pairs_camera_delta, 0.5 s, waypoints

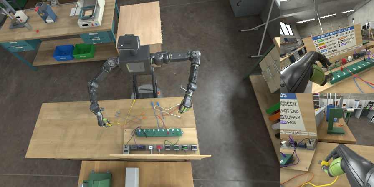R -290 295 1406, 66 44 61, -23 89 -39, 4, tips 17 33 124, 16 59 125, 7 45 63, -10 43 56, -22 42 51. L 343 144 1295, -34 74 58, 9 -59 81, 24, tips 15 -27 124, 24 -67 125, 6 -66 125, -10 -40 66, -21 -39 59. Base. Camera 1492, -15 -43 -89

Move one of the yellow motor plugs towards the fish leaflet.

R: position x=-82 y=+60 z=+29 rotation rx=+0.9 ry=+2.9 rz=+7.0 grip=-4 thumb thumb_x=+0 thumb_y=+16 thumb_z=-6 index index_x=+3 index_y=-16 index_z=-6 middle middle_x=+0 middle_y=+0 middle_z=+0 ring ring_x=+0 ring_y=+0 ring_z=+0 little little_x=+1 little_y=-1 little_z=+1 | L: rotation rx=+0.0 ry=+0.1 rz=+0.0 grip=+1 thumb thumb_x=-1 thumb_y=+1 thumb_z=+1 index index_x=+1 index_y=-1 index_z=+0 middle middle_x=+0 middle_y=+0 middle_z=+0 ring ring_x=+0 ring_y=+0 ring_z=+0 little little_x=+0 little_y=+0 little_z=+0 | base forward=+0 left=+0 turn_left=+0.0
